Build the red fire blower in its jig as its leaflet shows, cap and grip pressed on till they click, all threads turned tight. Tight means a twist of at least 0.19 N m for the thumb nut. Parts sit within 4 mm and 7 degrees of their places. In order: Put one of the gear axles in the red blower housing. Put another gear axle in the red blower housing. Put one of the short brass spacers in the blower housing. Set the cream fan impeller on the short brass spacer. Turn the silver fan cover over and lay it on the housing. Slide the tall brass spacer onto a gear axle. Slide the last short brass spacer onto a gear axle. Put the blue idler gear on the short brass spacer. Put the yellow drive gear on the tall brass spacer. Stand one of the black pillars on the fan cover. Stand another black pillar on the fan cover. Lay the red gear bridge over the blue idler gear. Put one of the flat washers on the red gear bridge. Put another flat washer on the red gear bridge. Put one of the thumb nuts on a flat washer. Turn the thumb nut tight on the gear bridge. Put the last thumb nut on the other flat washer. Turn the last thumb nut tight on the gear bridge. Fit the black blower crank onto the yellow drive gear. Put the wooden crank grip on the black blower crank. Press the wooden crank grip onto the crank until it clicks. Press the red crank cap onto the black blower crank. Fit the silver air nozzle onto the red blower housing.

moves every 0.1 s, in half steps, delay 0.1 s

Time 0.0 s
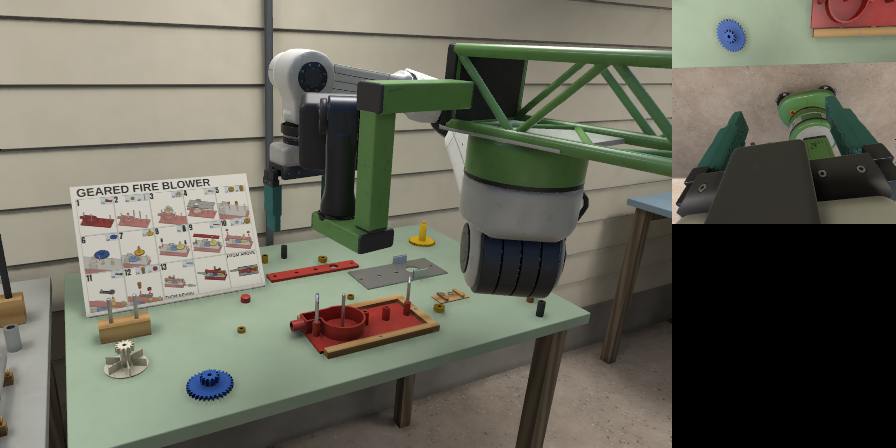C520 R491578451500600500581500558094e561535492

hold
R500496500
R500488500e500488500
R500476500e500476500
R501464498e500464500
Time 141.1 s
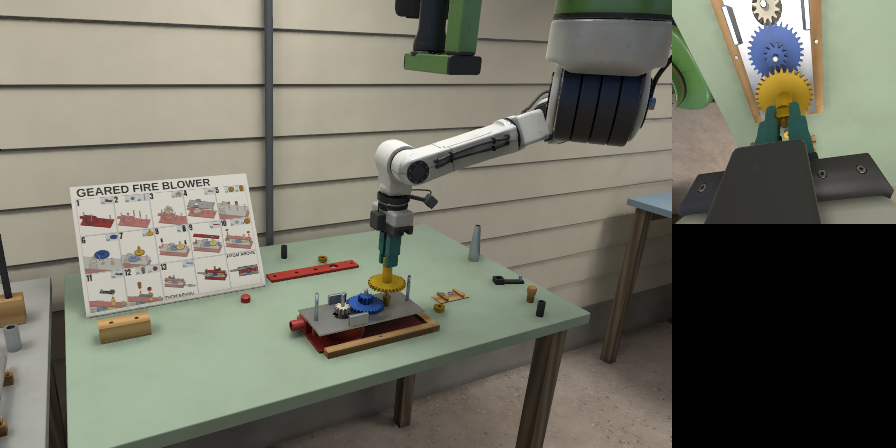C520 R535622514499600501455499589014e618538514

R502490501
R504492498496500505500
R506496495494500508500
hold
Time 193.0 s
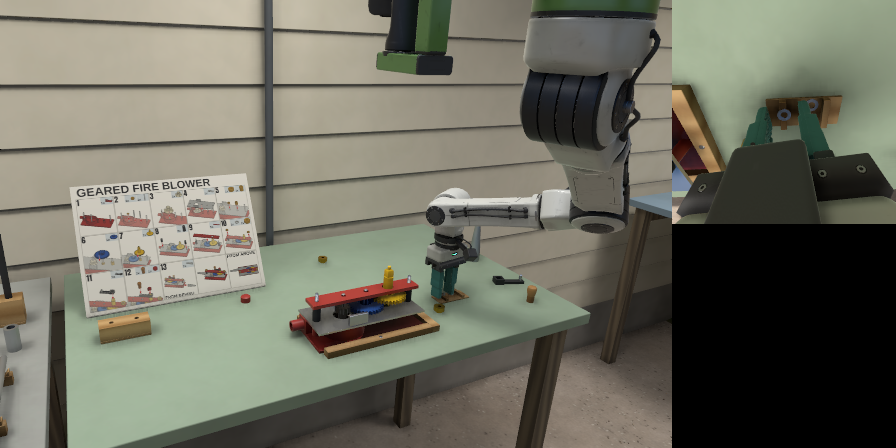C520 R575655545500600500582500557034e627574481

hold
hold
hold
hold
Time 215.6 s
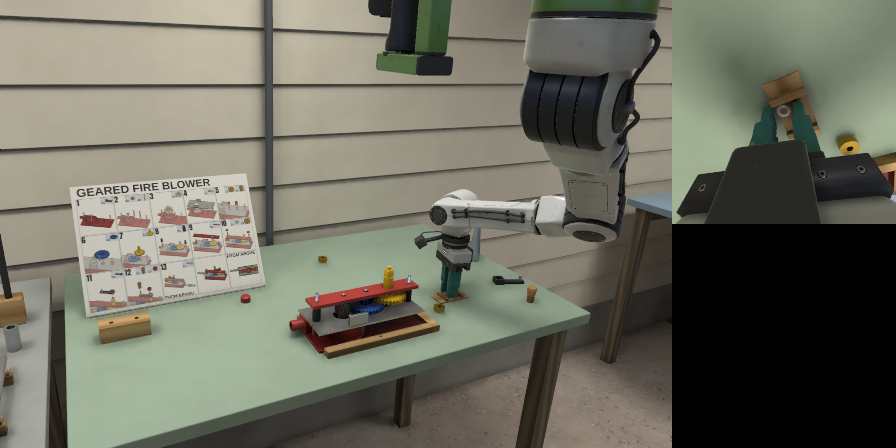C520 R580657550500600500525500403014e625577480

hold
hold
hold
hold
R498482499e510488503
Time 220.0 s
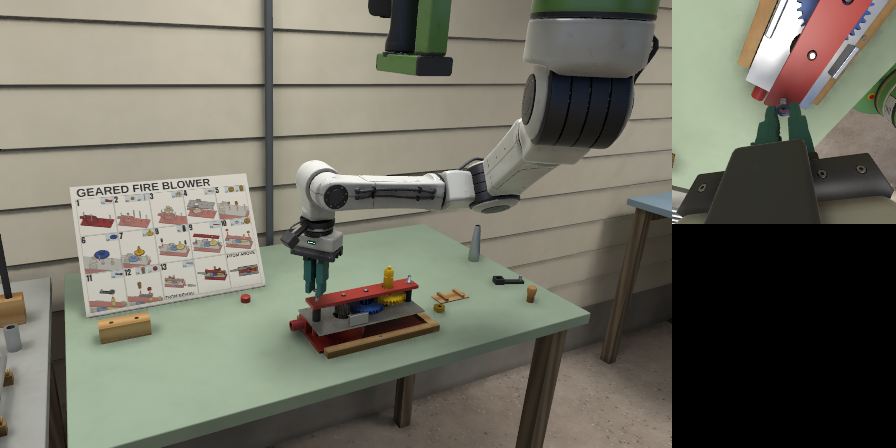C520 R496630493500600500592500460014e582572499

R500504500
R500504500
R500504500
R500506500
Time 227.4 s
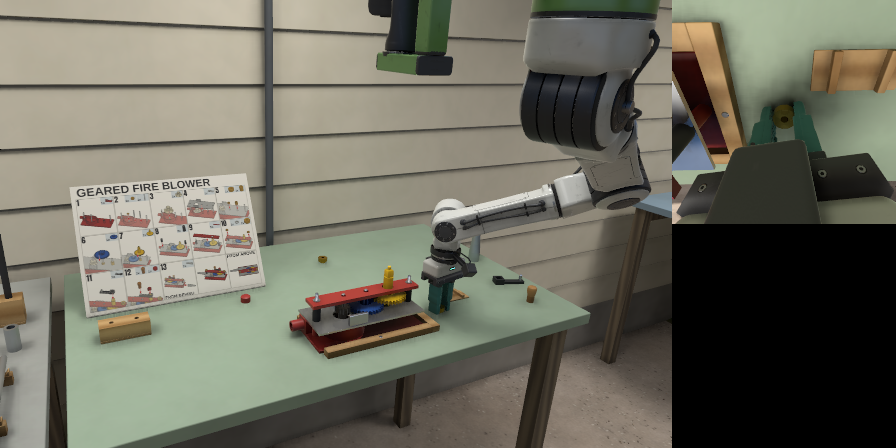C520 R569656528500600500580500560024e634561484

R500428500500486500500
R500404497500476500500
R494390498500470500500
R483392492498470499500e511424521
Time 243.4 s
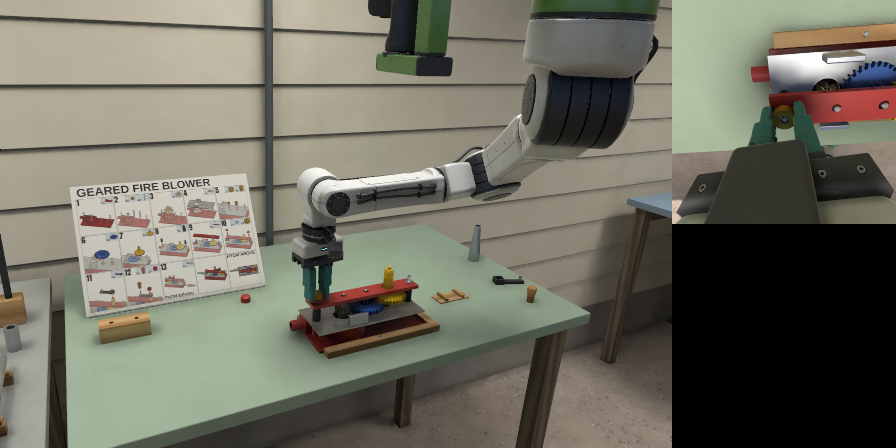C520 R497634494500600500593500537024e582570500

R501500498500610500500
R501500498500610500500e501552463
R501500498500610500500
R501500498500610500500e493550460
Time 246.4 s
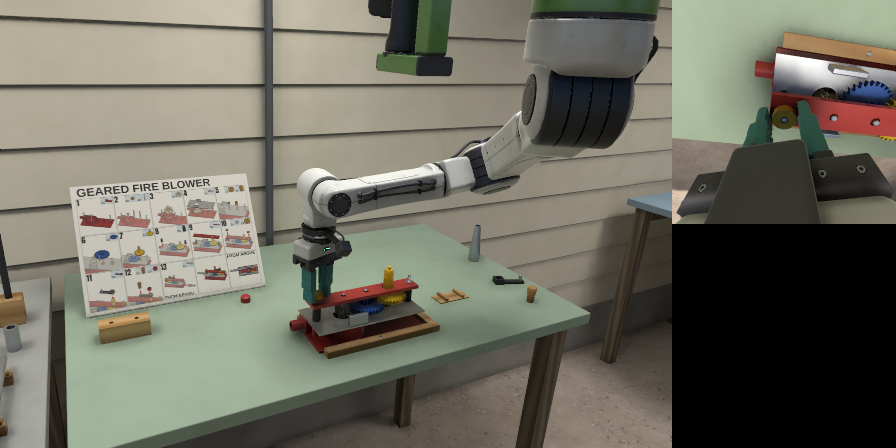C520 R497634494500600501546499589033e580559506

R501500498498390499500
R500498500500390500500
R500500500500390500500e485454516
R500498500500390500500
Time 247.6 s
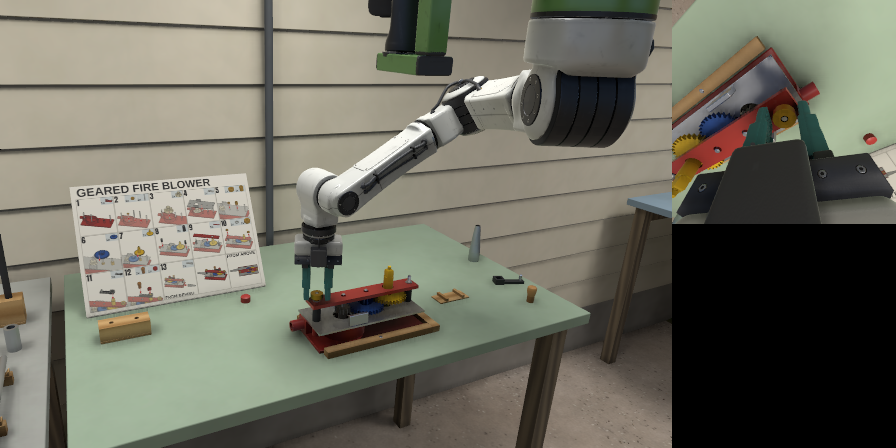C520 R497634494500600500403500475033e569532512

R500498500500390500500
R500498500500390500500
R500498500500390500500e474464498
R501500498500388500500
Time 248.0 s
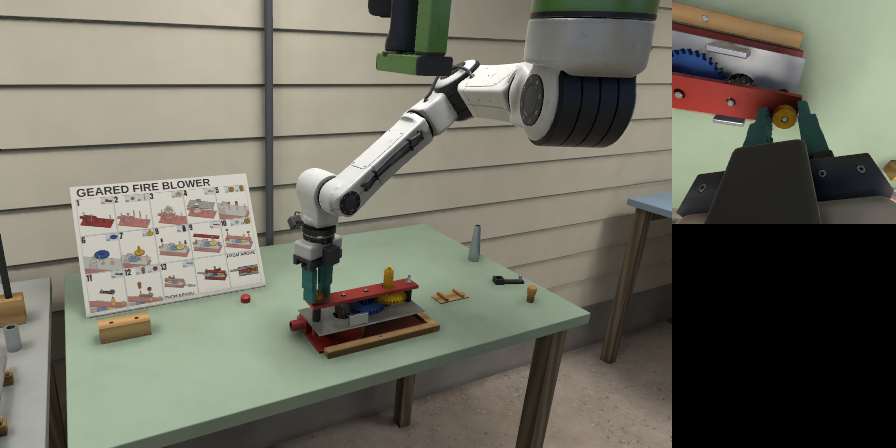C520 R497634494500600500450500413033e564524512

R500498500500388500500
R500500500500390500500e478470496
R500500500500398500500
R500498500500434500500
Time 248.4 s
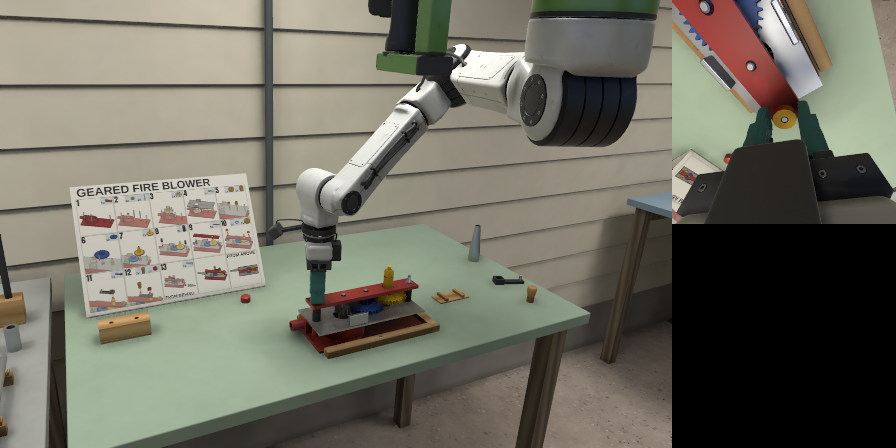C520 R497634494500600500527500404033e559518511

hold
R500498500500496500500
R500500500500500500481
hold
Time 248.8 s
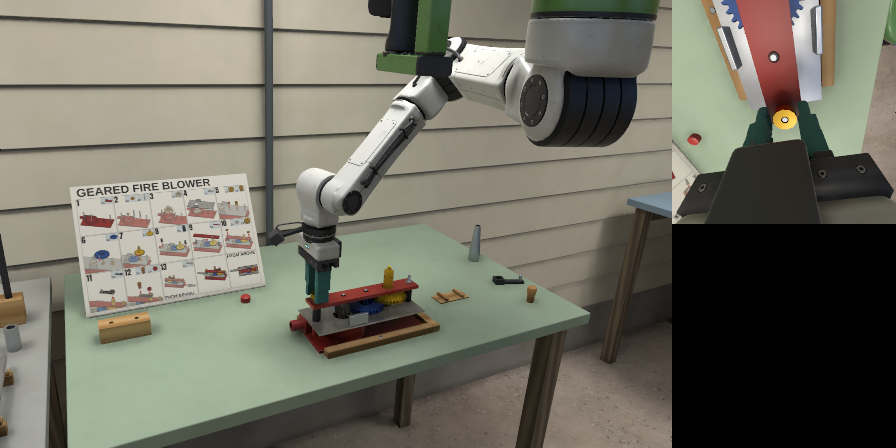C520 R497634494500600500546500411033e559517511

hold
hold
hold
hold
hold
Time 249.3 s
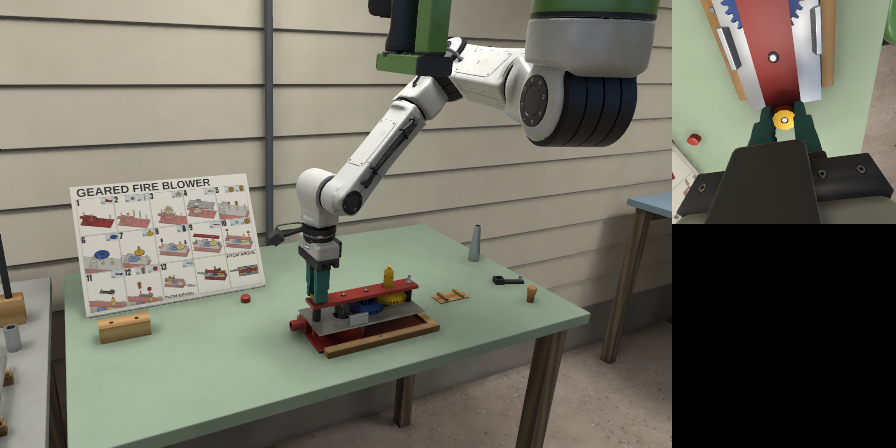C520 R497634494500600500546500411024e559518511

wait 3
R500498500500544500500e504508501
R500498500500588500500
R500500500500610500500
R500500500500610500500e522528504
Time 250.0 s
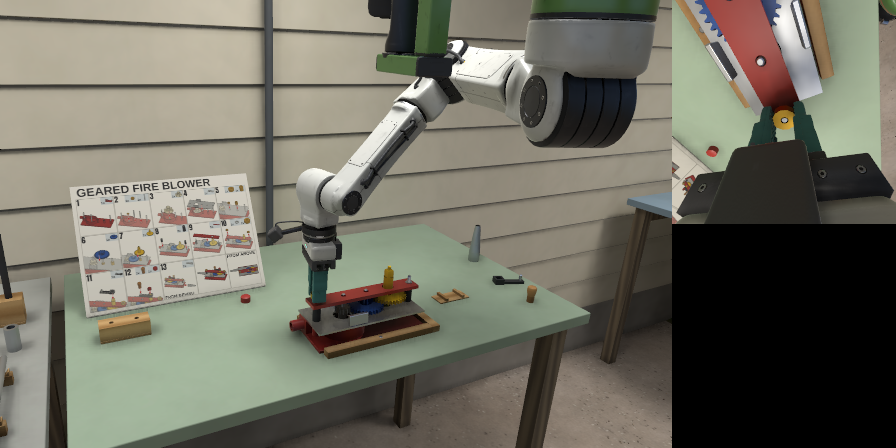C520 R497634494500600500507500400024e562521512

R500498500500610500500
R500498500500610500500
R500498500500610500500
R500498500500612500500e520534500
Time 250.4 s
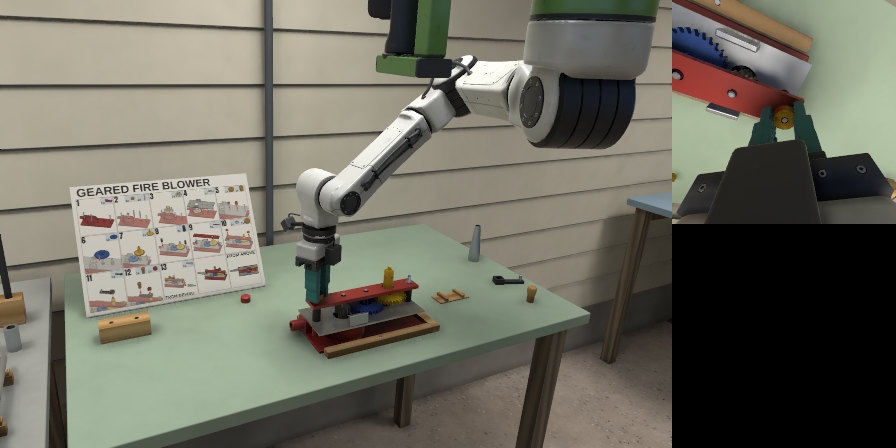C520 R497634494500600500426500432024e567528512

R500500500500612500500
R500500500500610500500
R500500500500610500500e522536497
R502500501500610500500
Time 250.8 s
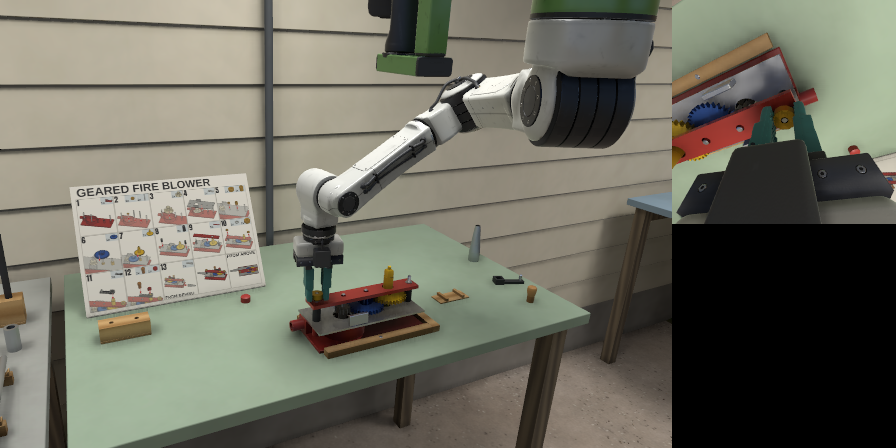C520 R497634494500600500400500496024e571536512

R502500501500610500500
R502500501500610500500e518538493
R502500501500610500500
R502500501500610500500
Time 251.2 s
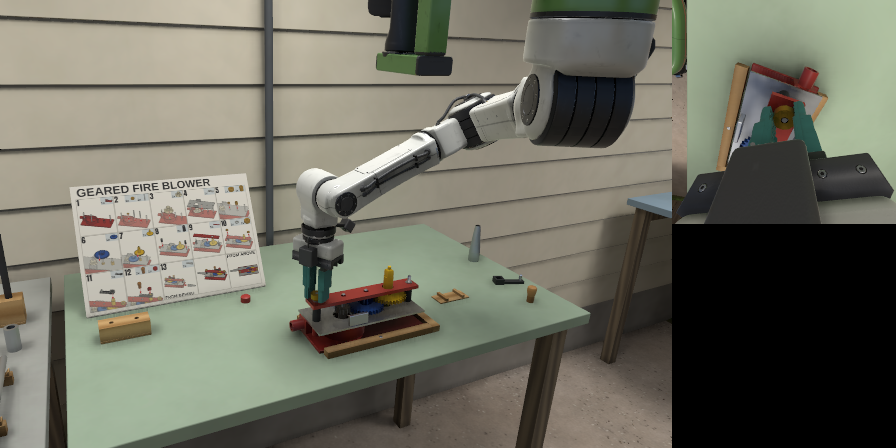C520 R497634494500600500427500569024e575544510

R502500501500612500500e517544488
R502500501500612500500
R503500500500610500500
R503500500500610500500e515546484
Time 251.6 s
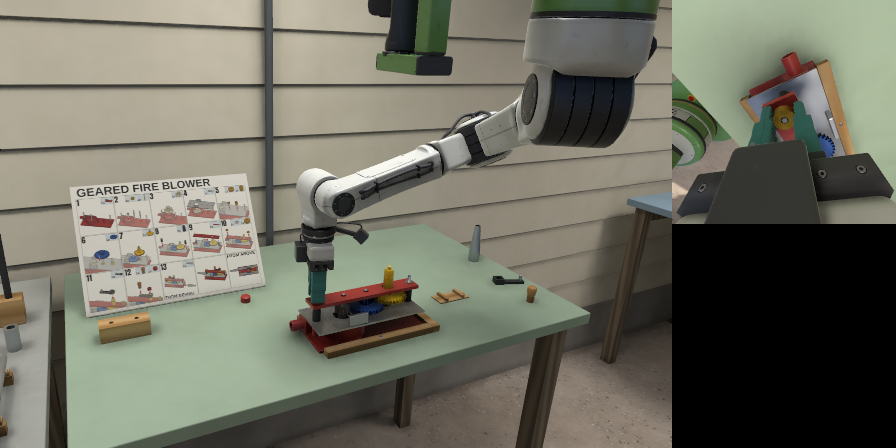C520 R497634494500600500509500600024e579554507

R503500500500610500500
R503500500500610500500
R501500498498610499500e511548476
R501500498498610499500
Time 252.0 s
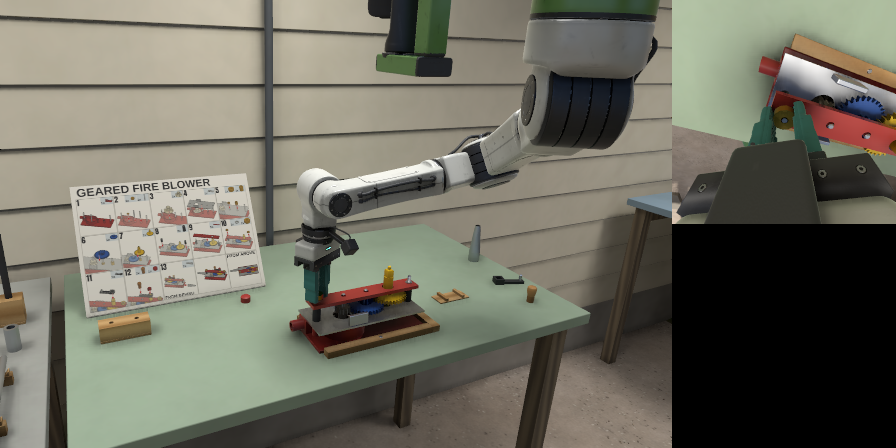C520 R497634494500600500578500563024e581565503

R501500498500610500500
R501500498500610500500e506552469
R501500498500610500500
R501500498500610500500e499550464
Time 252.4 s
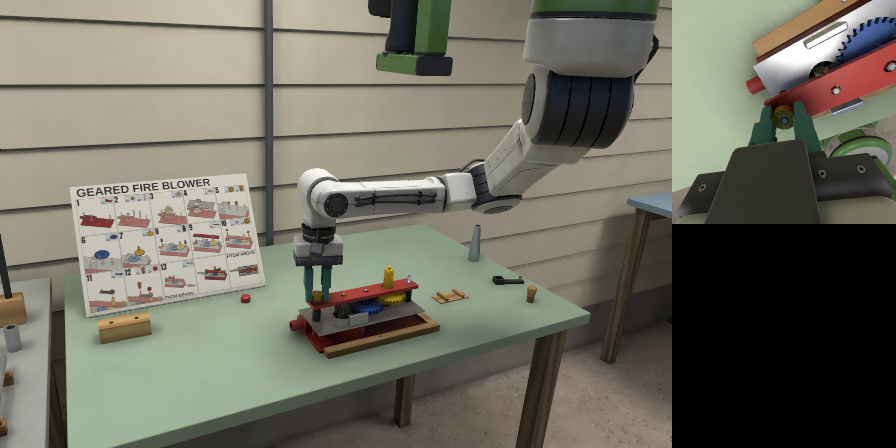C520 R497634494500600500600500498024e582575496

R501500498500610500500
R501500498500610500500e494550458
R501500498500610500500
R500500500500604500500e490544457
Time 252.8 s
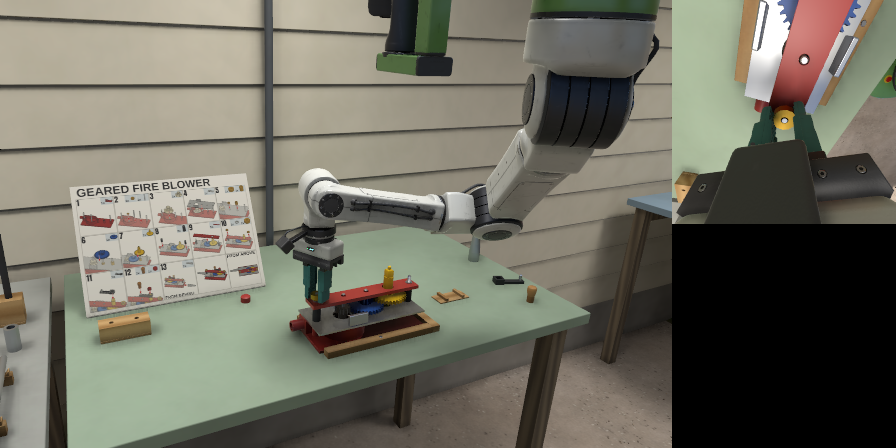C520 R497634494500600500568500427024e582586487

R500500500500566500500
R500500500500526500500
hold
hold
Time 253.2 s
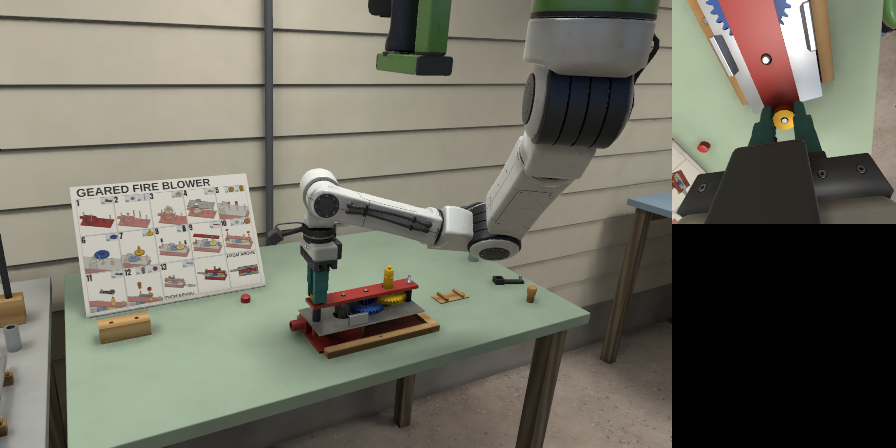C520 R497634494500600500534500406024e581590484

R500500500500498500510
R500500500500498500509
R500500500500500500500
hold
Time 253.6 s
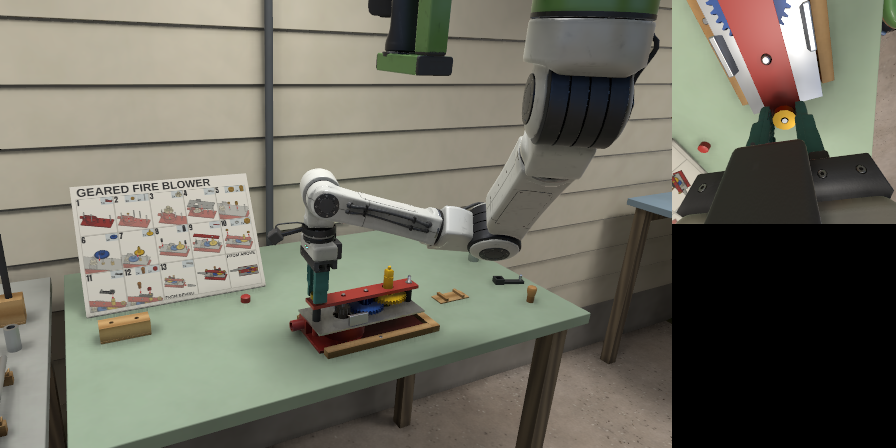C520 R497634494500600500535500406034e581590484

R500498497500492500500
R498498499500456500500
R500498500500418500500e509462537
R502498501500400500500
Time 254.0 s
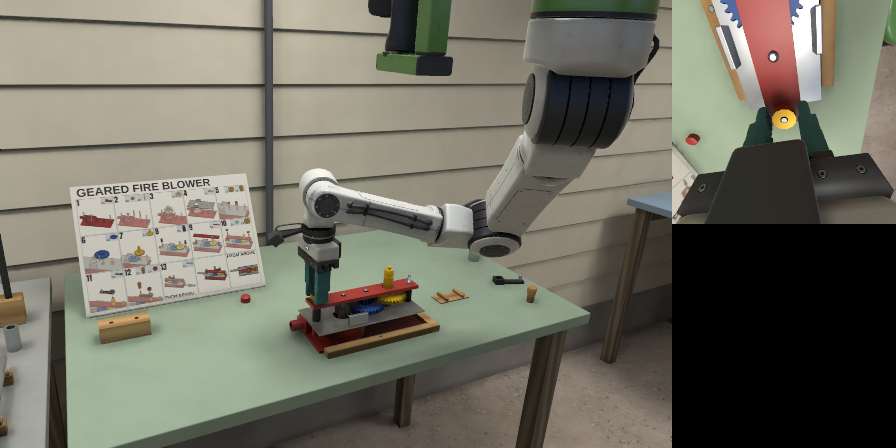C520 R497634494500600500568500427033e581586487

R500500500500396500500e509448544
R498500499499394502500
R500498500500394500500e504446541
R501498498500394500500
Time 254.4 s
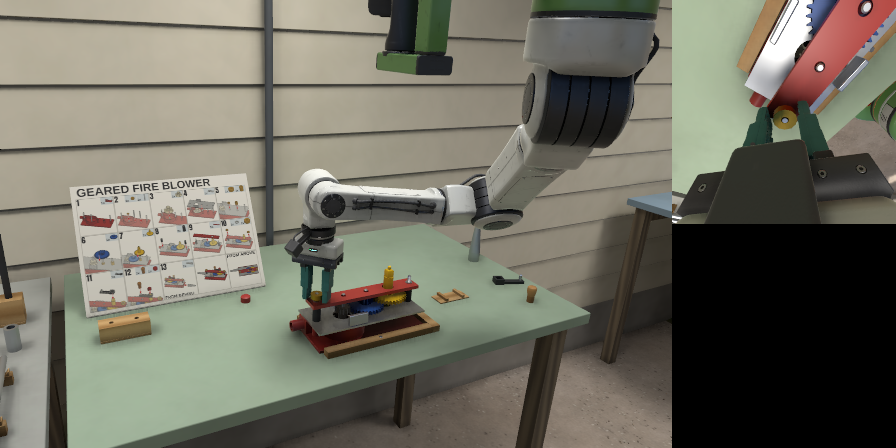C520 R497634494500600500599500485033e582576496

R500498500498394499500
R500500500498394499500e496448532
R500500500500394500500
R500498500499394502500e494448528
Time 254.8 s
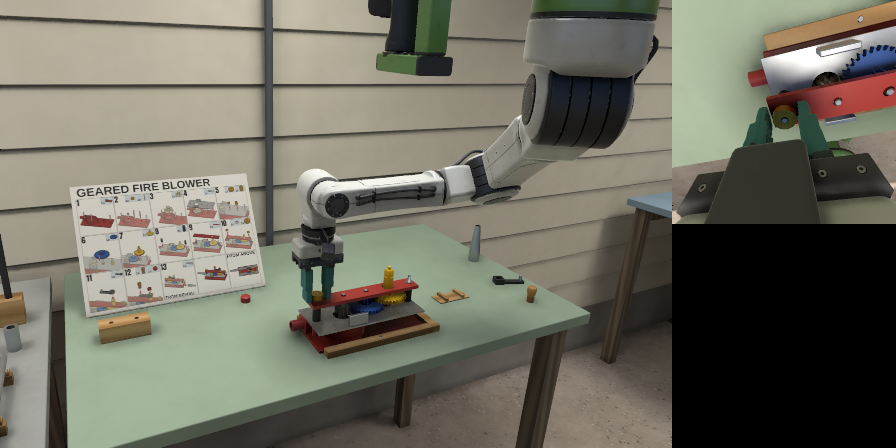C520 R497634494500600500575500566033e581565503

R500498500499394502500
R500498500500394500500
R501498498500394500500e485452519
R500498500500394500500
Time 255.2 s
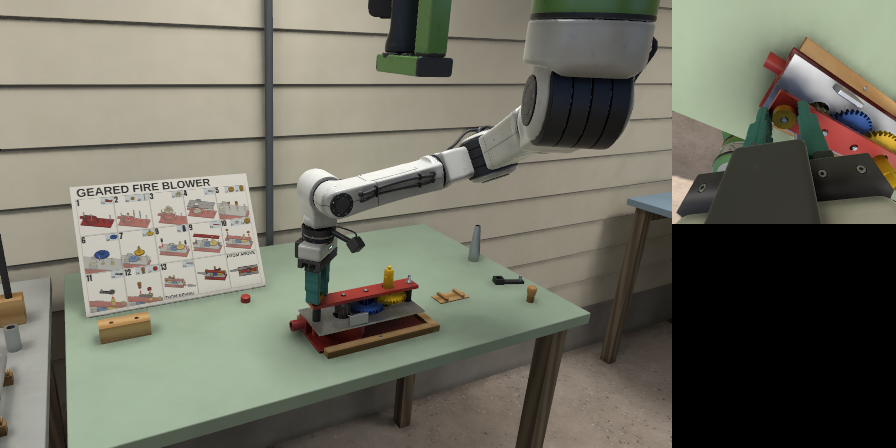C520 R497634494500600500518500598033e579555507

R500500500500394500500
R500500500500394500500e482454514
R500498500500394500500
R501498498500394500500
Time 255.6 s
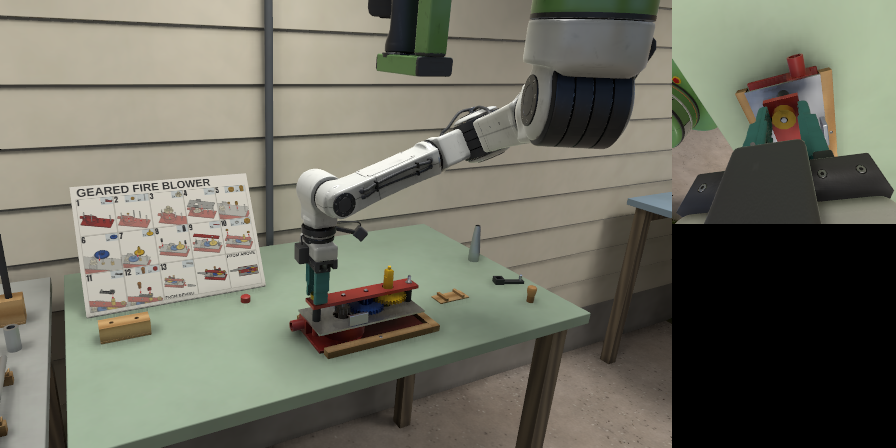C520 R497634494500600500444500583033e576545510

R501500498500394500500e481458508
R500500500500394500500
R500498500500394500500
R500498500500396500500e484462505
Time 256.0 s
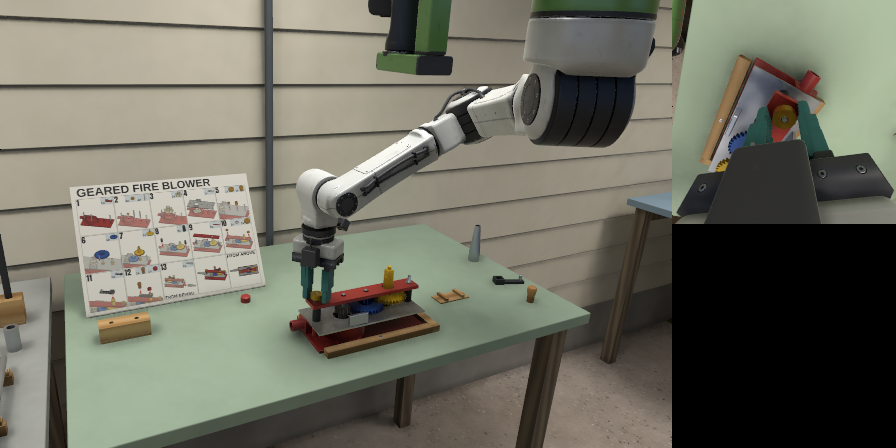C520 R497634494500600500402500521033e572537512

R500498500500394500500
R500500500500394500500
R500500500500402500500e479462501
R500500500500438500500
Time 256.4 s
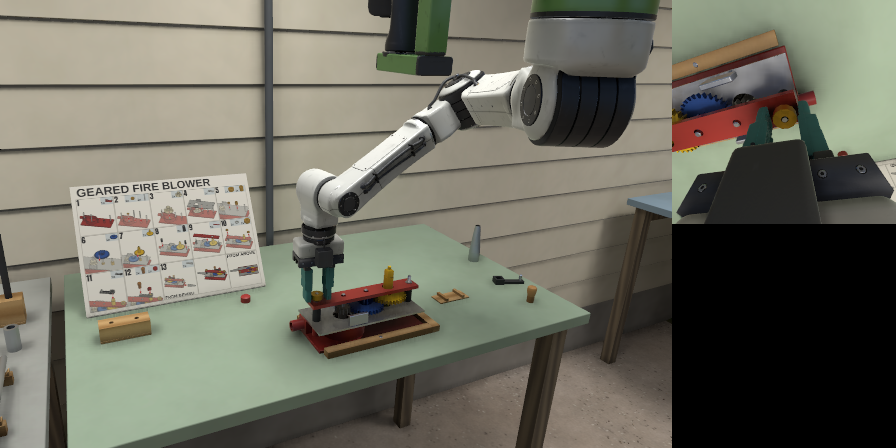C520 R497634494500600500414500449033e567530512

R500498500500476500500
hold
R500498500500500500481
hold
hold
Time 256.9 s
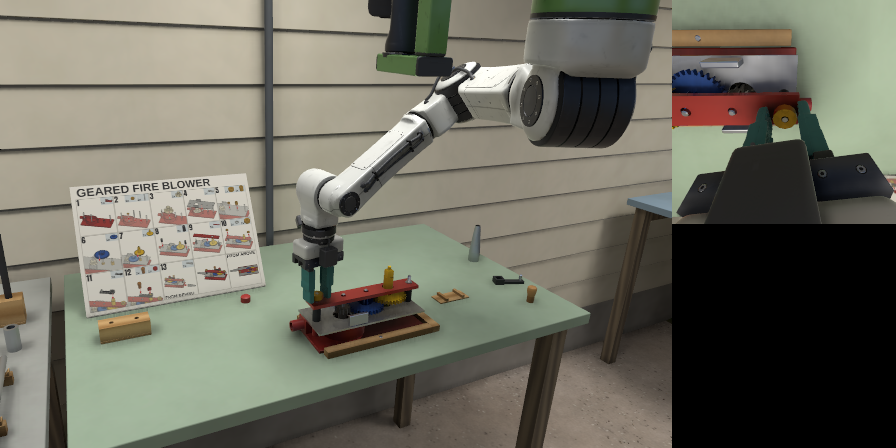C520 R497634494500600500420500440033e566528512

hold
hold
hold
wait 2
R501500498500544500500
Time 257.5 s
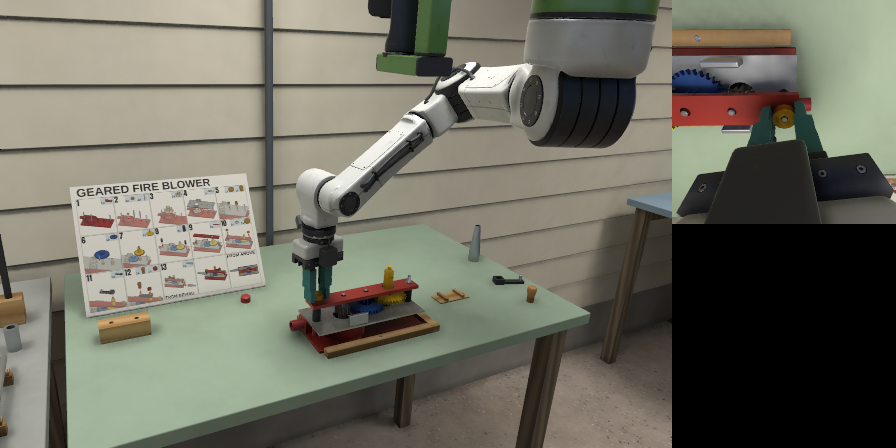C520 R497634494500600500420500440025e566528512

R501500498500588500500
R501500498500608500500
R501500498500610500500e522538497
R500500500500610500500
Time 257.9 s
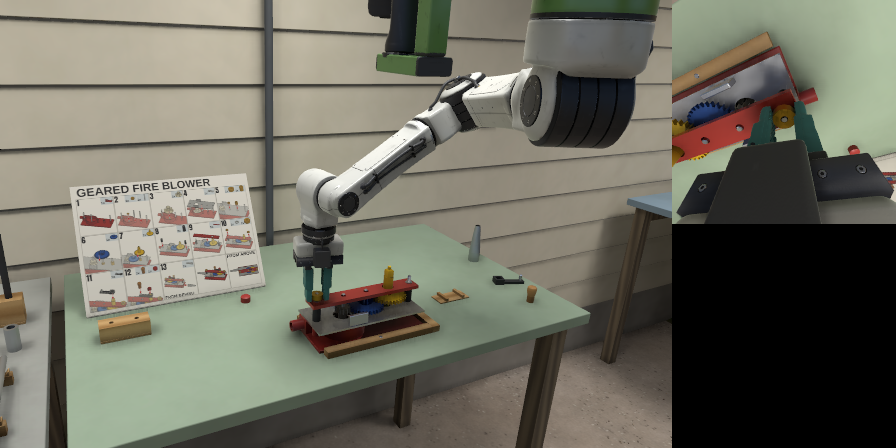C520 R497634494500600500400500496025e571536512

R500500500500610500500e519536495
R500500500500612500500
R500500500500612500500
R500500500499610502500e520542490
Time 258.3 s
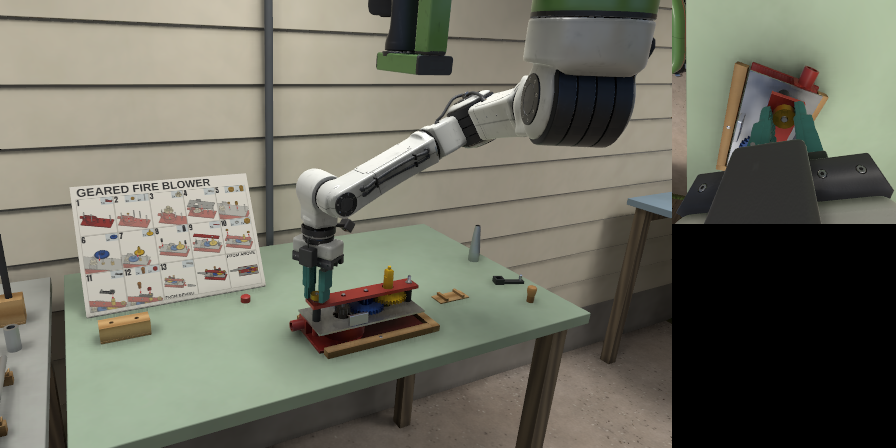C520 R497634494500600500428500569025e575545510

R500500500499606502500
R500500500500586500500
R500500500500564500500
R500500500500550500500e506518495
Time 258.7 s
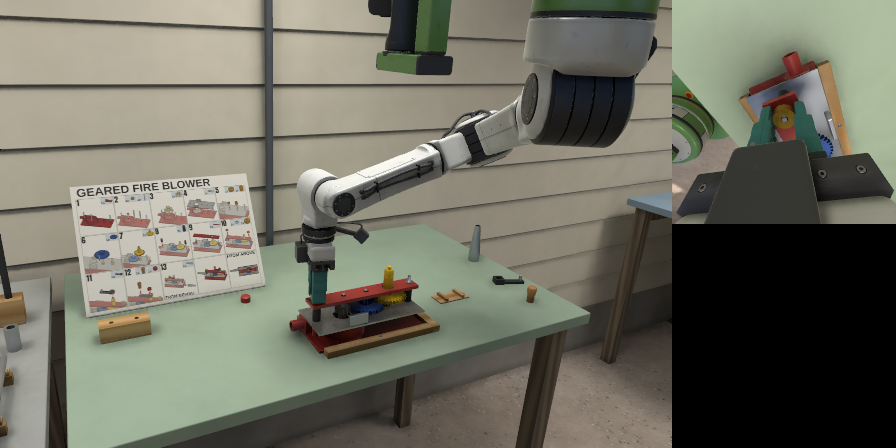C520 R497634494500600500487500599025e578552508

R500500500500548500500
R500500500500548500500
R500500500500548500500
R500500500500548500500
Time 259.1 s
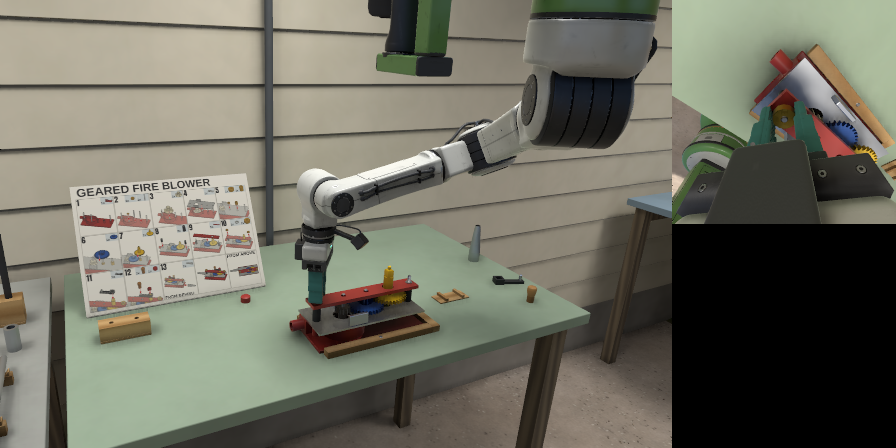C520 R497634494500600500527500596025e580556507

R500500500500548500500e503516492
R500500500500548500500
R500500500500548500500
R500500500500548500500
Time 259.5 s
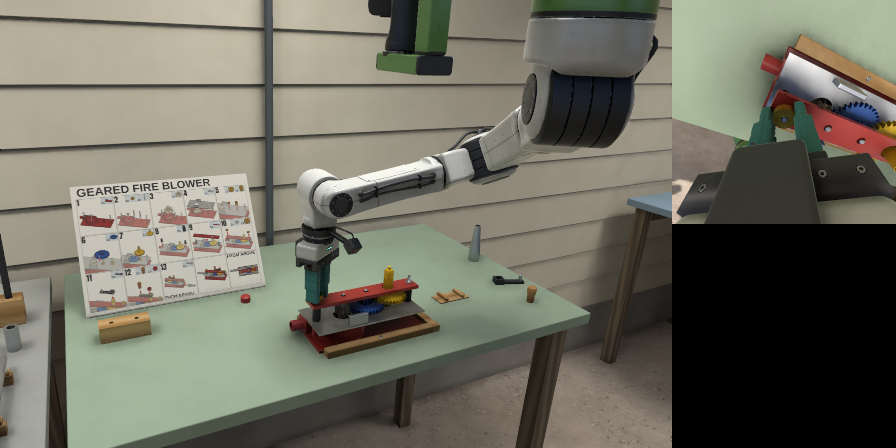C520 R497634494500600500555500584025e581560505

R500500500500548500500
R500500500500548500500e504520491
R500500500500548500500
R500500500500548500500
